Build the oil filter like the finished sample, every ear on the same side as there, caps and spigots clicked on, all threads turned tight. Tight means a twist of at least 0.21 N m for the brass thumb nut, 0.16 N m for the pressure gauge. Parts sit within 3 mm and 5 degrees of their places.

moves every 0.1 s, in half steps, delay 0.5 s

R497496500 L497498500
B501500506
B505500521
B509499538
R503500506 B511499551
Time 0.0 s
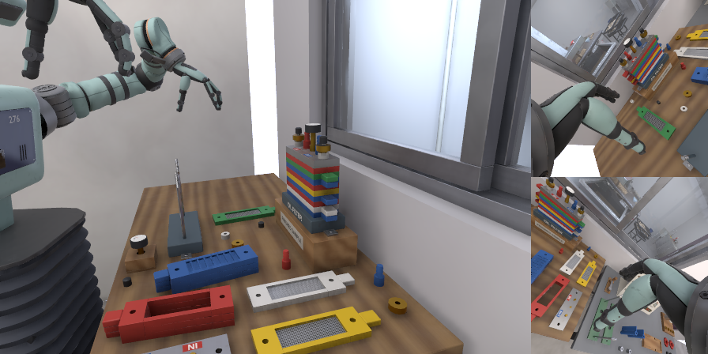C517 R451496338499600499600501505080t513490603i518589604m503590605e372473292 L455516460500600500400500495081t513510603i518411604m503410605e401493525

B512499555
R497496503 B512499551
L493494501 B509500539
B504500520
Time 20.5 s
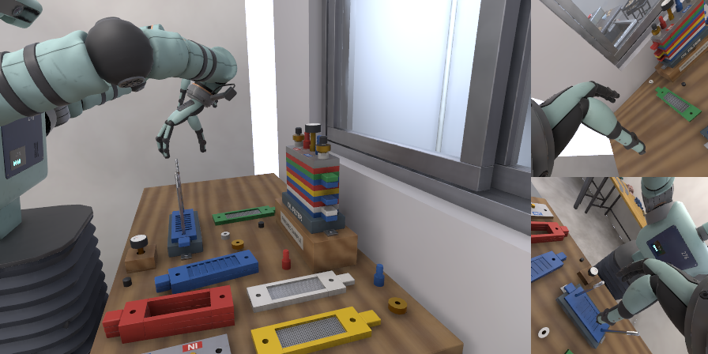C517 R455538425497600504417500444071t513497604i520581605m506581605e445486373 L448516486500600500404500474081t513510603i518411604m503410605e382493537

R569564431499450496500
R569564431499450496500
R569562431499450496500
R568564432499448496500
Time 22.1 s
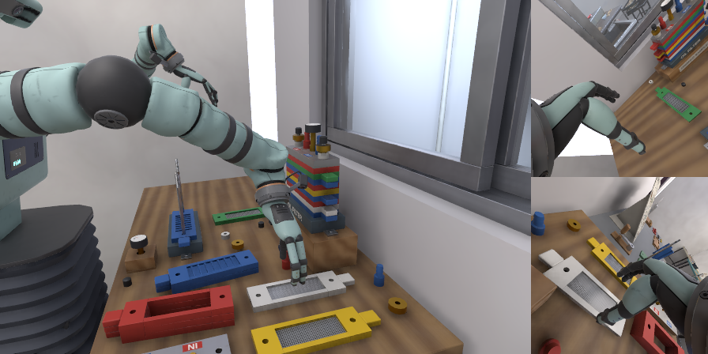C517 R507583377499600500527500404071t513497604i520581605m506581605e449503357 L448516486500600500404500474081t513510603i518411604m503410605e382493538

R499530501
R499534501
R497530500
R496528499
R499524499
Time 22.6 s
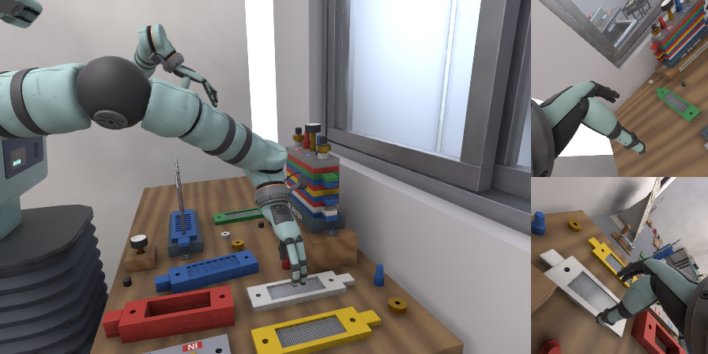C517 R507583377500600500527500404071t513497604i520581605m506581605e450504357 L448516486500600500404500474081t513510603i518411604m503410605e382493538

R499514499
hold
hold
hold
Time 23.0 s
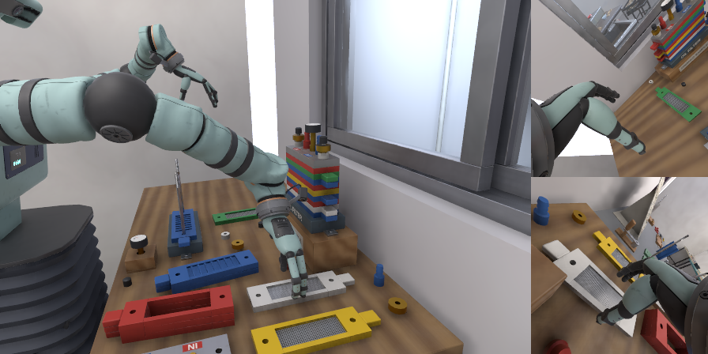C517 R506591377499600500527500404071t513497604i520581605m506581605e450509359 L448516486500600500404500474081t513510603i518411604m503410605e382493538

hold
Rt500506500i500494500m500495500
R497498500
Rt500505500i500495500m500495500
Rt500505500i500494500m500495500
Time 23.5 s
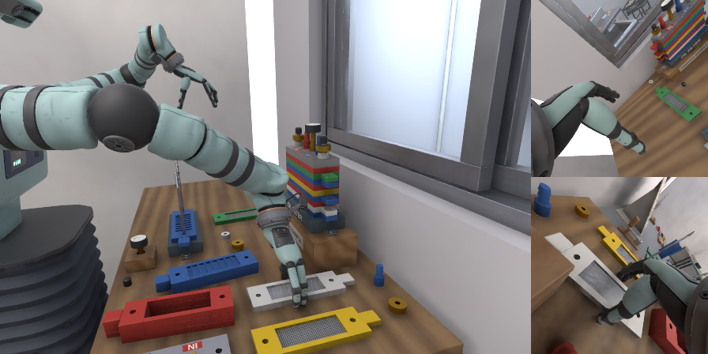C517 R507594377500600500527500404071t513497604i520581605m506581605e450511360 L448516486500600500404500474081t513510603i518411604m503410605e382493538

R497498497t500505500i500494500m500495500
Rt500505500i500495500m500495500
Rt499500500i500501500m500495500
Rt500507500i499497500m500498500
R497494500t501519499i499491500m500493499
